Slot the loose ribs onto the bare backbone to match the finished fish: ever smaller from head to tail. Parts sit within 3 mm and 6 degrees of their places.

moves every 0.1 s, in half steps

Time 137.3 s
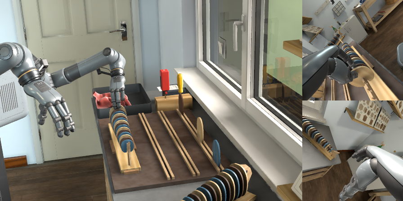C521 R424636561499600500580500440096t517487622i529606623m506607625r482607621e325622552 L449695756504599487493513599000t517463623i524446624m506448625r486457556e365672777

L500502500t501490497i500505498m500506497
Lt500501500i500499500m500499500
Lt500501500i500499500
Lt500501500i500498500m500498500
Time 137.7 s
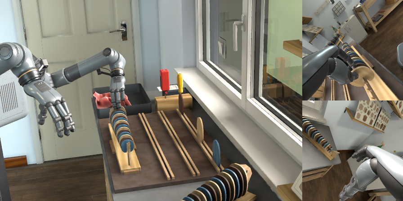C521 R424635561499600500580500440096t517487622i529606623m506607625r482607621e325622552 L449695756504599487493513599004t517465623i524444624m506446625r486457556e365672777

L500496502t500501500i500498500m500498500
L498492502t500504500i500495500m500494500r500501502
L498490504m500493499r500501505
Lt500502500i500497500r500503506
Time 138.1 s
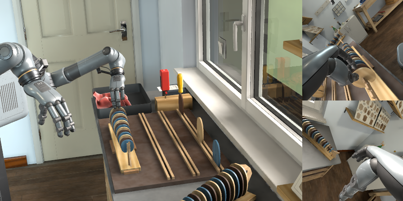C521 R424635561499600500580500440096t517487622i529606623m506607625r482607621e325622552 L449694756504599487493513599012t517469623i525439624m506440625r487459559e365671778

L500496502r500502506
L500498500t500499500m500499500r500501505
Lr500500504
Lt500503500i500497500m500497500
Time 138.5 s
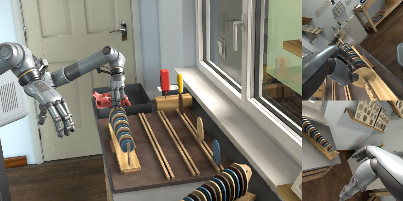C521 R424636561499600500580500440096t517487622i529606623m506607625r482607621e325622552 L449694756504599487493513599013t517468624i525439624m506438624r487460566e365671778

L500490500t500507500i501493500m500494500
L500480498m500494500
L510476490500494500500t500504500e506488508
L524478480500488500500
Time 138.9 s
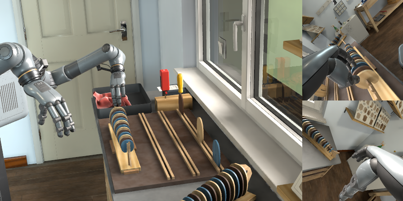C521 R424636561499600500580500440096t517487622i529606623m506607625r482607621e325622553 L451690755505599488490513599026t517474624i525432624m506432624r487460566e366670779

L548486462500478502500
L572496442500468502500
L590500425500460500500
L599500417500454500500
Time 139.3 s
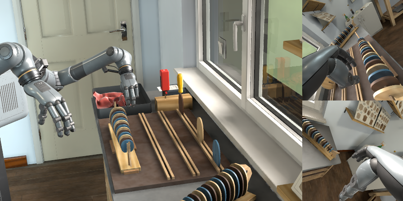C521 R424635561499600500580500440096t517487622i529606623m506607625r482607621e325622553 L467689741506599489465512593026t517475624i525432624m506432624r487460566e374670778

L605498413502450500500
L605498411502450500500
L605498411500450498500
L605498413500450498500
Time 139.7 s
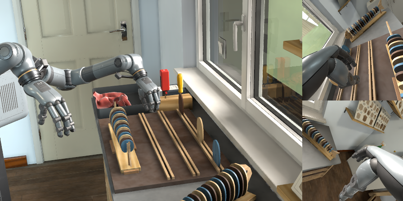C521 R424635561499600500580500440096t517487622i529606623m506607625r482607621e325622553 L491689723508599493434511574026t517475624i525432624m506432624r487460566e390667776

L607498413500450498500
L607500411500450498500
L605500411500450498500
L605498411502450498500
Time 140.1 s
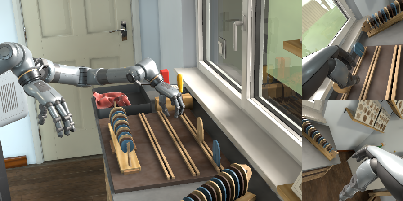C521 R424635561499600500580500440096t517487622i529606623m506607625r482607621e325622553 L514689704509600497412510546026t517475624i525432624m506432624r487460566e412662767

L607498413502450496500
L609500413500452496500
L607512411500452498500
L603524409500452498500
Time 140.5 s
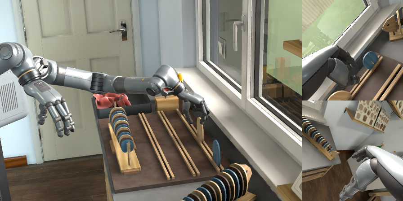C521 R424635561499600500580500440096t517487622i529606623m506607625r482607621e325622553 L538691686510600501401509511026t517475624i525432624m506432624r487460566e433662742

L591540417502458498500
L576554430502464498500
L552546452502474496500
L530530472502486496500
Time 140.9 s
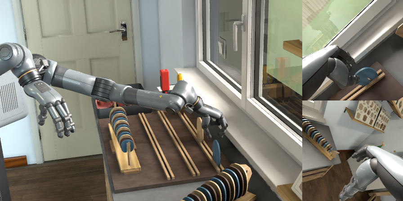C521 R424636561499600500580500440096t517487622i529606623m506607625r482607621e325622553 L551700673509600504401509489026t517475624i525432624m506432624r487460566e442659710

L514514490
L504506498500498498500
hold
hold
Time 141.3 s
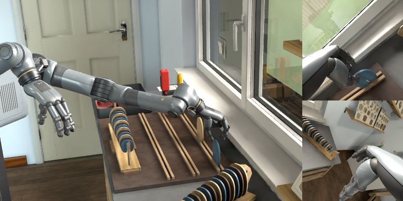C521 R424635561499600500580500440096t517487622i529606623m506607625r482607621e325622553 L553702672510599504401510486026t517475624i525432624m506432624r487460566e442658705

L498510498500500498500t500497500i500502500m500502500
L498518498t500495500i500504500m500505500
L498524500500498498500t500495500i500504500
L500522502t500496500i500504500m500505500
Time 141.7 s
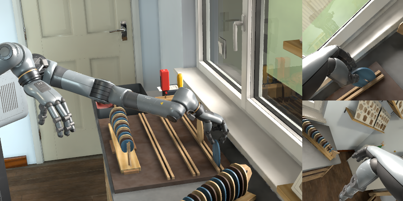C521 R424636561499600500580500440096t517487622i529606623m506607625r482607621e325622553 L553706672511599505402512486018t517470624i525435624m506436625r487460566e441660705

L500514500t500496500i500504500m500505500
Lt500496500i500504500m500505500
L498500500t500496500i500505500m500505500
Lt500496500i500505500m500505500
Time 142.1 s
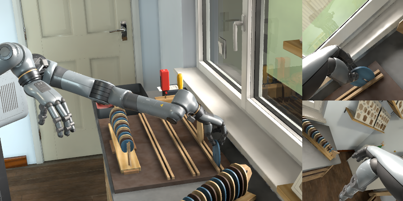C521 R424636561499600500580500440096t517487622i529606623m506607625r482607621e325622553 L553707672511599505402512486008t517466624i525440625m506442625r487460566e441660704

Lt500496500i500505500m500505500
L500496500t500496500i500505500m500505500
L500486500t499500500i500505500m500501500
L500468500t500493498i500503499m500504498
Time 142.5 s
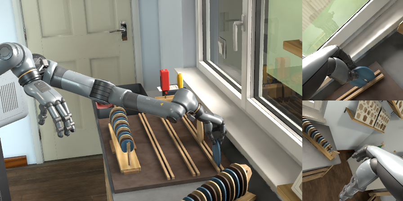C521 R424636561499600500580500440096t517487622i529606623m506607625r482607621e325622553 L553705672511599505402512485004t517465624i524445625m506445625r487460566e441660705

L496440504500502500500t502478491i499509495m500510494r500499498e508482526
L490418510500504500500t505465482i499515492m500516490r500500497
L472406524500512500500t506462479i499518491m500518489
L452402540498520502500t506464480r500500497
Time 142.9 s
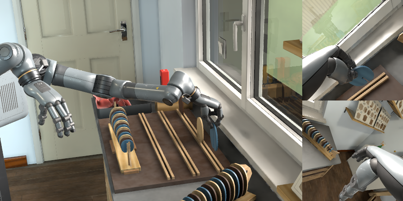C521 R424636561499600500580500440096t517487622i529606623m506607625r482607621e325622552 L549687675512599504401512492000t517461623i524445624m506446624r487460563e442658714

L430400564498530502500t506465481r500500497
L411402583500540500500
L399408591500544500500i498519491r500500497e447478648
L393420591500546502500
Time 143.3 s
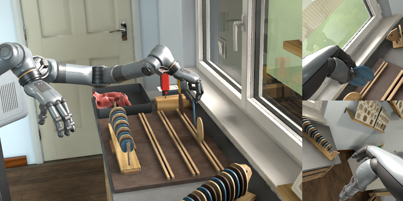C521 R424636561499600500580500440096t517487622i529606623m506607625r482607621e325622553 L529667693513599500403513520000t517461623i524445624m506446624r487460560e434656745

L393446589500546502500
L395470587500546502500r500499498e417518589
L397488587500546504500
L397498591500546504500
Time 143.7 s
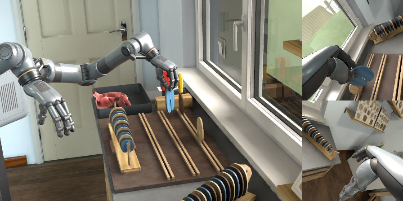C521 R424635561499600500580500440096t517487622i529606623m506607625r482607621e325622552 L506661711512599496415513552000t517461623i524445624m506446624r487459558e416659765

L397502593500546502500r500499499
L397502595500546502500
L397500593500546502500
L397500593500546502500
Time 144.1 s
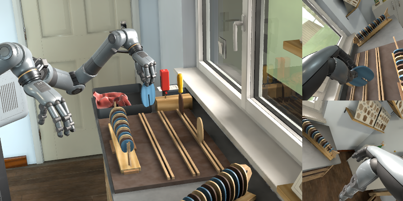C521 R424635561499600500580500440096t517487622i529606623m506607625r482607621e325622552 L483660731511599492438513577000t517461623i524445624m506446624r487458557e400670771

L397502593500546502500e442516516
L397506593498546504500e426486536
L399510591498546504500e410458551
L403514589500544502500e404444551
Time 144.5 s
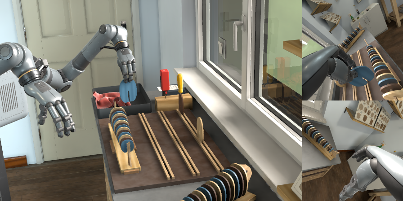C521 R424635561499600500580500440096t517487622i529606623m506607625r482607621e325622552 L461662750507599489467513594000t517461623i524445624m506446624r487458557e383669778

L416530575500536502500e410450537
L436548556498528502500e434480514
L462558534498516502500e458508498
L484558518498508502500e476518492
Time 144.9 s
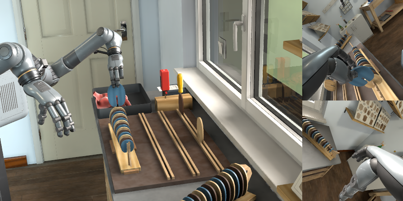C521 R424636561499600500580500440096t517487622i529606623m506607625r482607621e325622552 L449672760504599488484513598000t517461623i524445624m506446624r487458557e369664782

L494544508e486514494
L498528502
L498514500
hold
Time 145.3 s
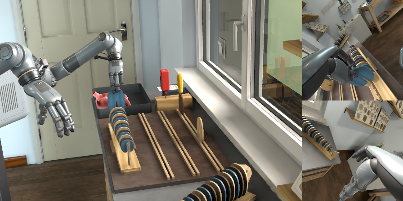C521 R424635561499600500580500440096t517487622i529606623m506607625r482607621e325622553 L448678761504599487485513598000t517461623i524445624m506446624r487458557e367666781

hold
hold
L500502502502504502500e502488506
L500508502502508504500e502478510
L500520500502506502500e494476510
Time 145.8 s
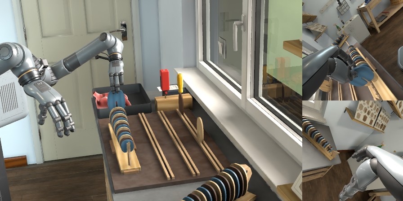C521 R424635561499600500580500440096t517487622i529606623m506607625r482607621e325622553 L448679761502599488488512599000t517461623i524445624m506446624r487458557e367664782

L500532500e488490504
L500544500
L500550500
L500548500
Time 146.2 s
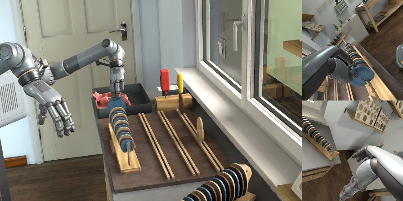C521 R424636561499600500580500440096t517487622i529606623m506607625r482607621e325622553 L448688761501599489489511599000t517461623i524445624m506446624r487458557e365664781

L500540500
L500526498
L500514500
L500506500
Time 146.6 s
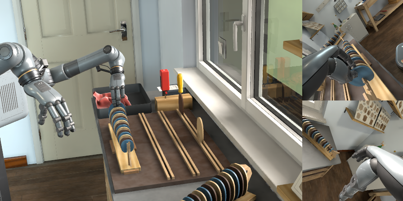C521 R424635561499600500580500440096t517487622i529606623m506607625r482607621e325622553 L448694761501599489489511599000t517461623i524445624m506446624r487458557e364667780

hold
hold
L500502500t505473488i499515494m500514493r500499499
Lt501490497i500505498m500505498r500499500
L500502500t500501500i500499500m500499500r500501500
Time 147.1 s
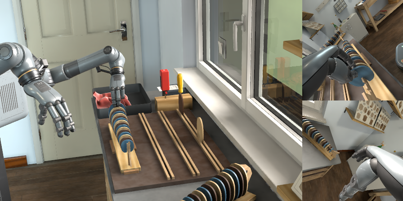C521 R424636561499600500580500440096t517487622i529606623m506607625r482607621e325622553 L448695761501599489489511599000t517462623i524444624m506446625r486457556e364667780

Lt500501500i500499500r500501501
L500498502t500501500i500498500m500498500
L498496502t500501500i500498500m500498500
L498492504t500503499i500496499m500496499
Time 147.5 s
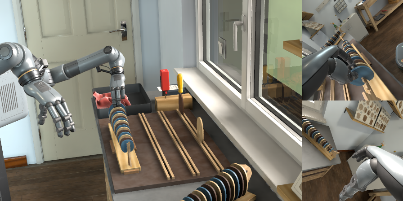C521 R424636561499600500580500440096t517487622i529606623m506607625r482607621e325622553 L448695762502599489489511599005t517464623i524442625m506444625r487458557e364667780

L498490504i500497500m500497499
L500492502t500502500i500499500m500497500r500501502
Lr500501505
Lt500501501i500500501r500502506
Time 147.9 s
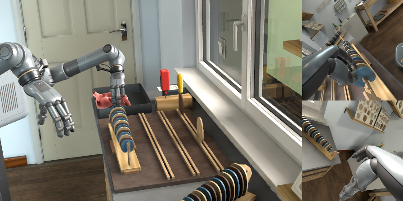C521 R424635561499600500580500440096t517487622i529606623m506607625r482607621e325622553 L448693762502599489489511599010t517467623i525440624m506440624r487459559e364666780

Li500499500r500501506
Lt500503500i500496500m500496500r500500504
L498490500t500507500i501493500m500492500r500500503
L500482500
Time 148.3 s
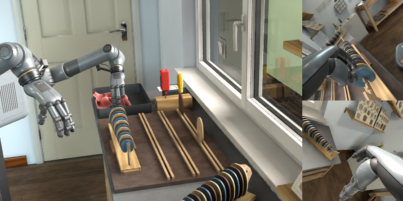C521 R424636561499600500580500440096t517487622i529606623m506607625r482607621e325622553 L448692762501599489489511599017t517470623i525436625m506436624r487460565e364666781

L502480502500498500500r500500501
L508484506500496500500
L522490516500486500500
L542496526500474500500
